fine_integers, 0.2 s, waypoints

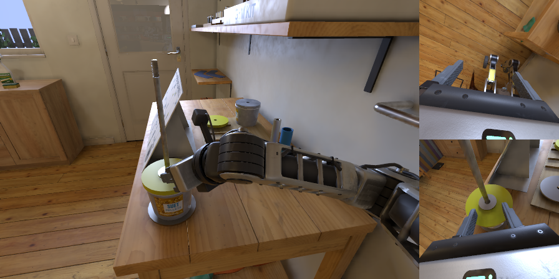R 479 -114 141, 77 26 -58, 33 -95 1, 56. L 326 209 220, 0 0 -100, 0 -100 0, 110. Base. Camera 123 -36 418, 80 -35 -48, -40 -92 0
47862,-11389,14134,-26348,-4486,-13637,5585,32592,20893,21962,31408,21,-3,11000,0,0,0

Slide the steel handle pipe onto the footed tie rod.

46971,-13561,14868,-26692,-3436,-13890,5585,32597,20895,21987,31409,24,6,11000,19,2,1
